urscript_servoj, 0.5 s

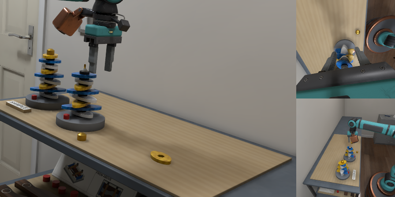R joints 0 -4 92 0 92 -113, 618 -2 204, 0 1 -100, -92 -39 0, 58. Base. Camera 61 -1079 417, 55 80 -23, 84 -54 11
servoj([0.0060, -0.0617, 1.5980, 0.0080, 1.6052, -1.9808])
rq_move(121)
set_base([0.000, 0.000, 0.0000])

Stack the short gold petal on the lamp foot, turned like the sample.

servoj([0.2308, -0.0531, 1.6475, 0.0009, 1.5417, -1.9991])
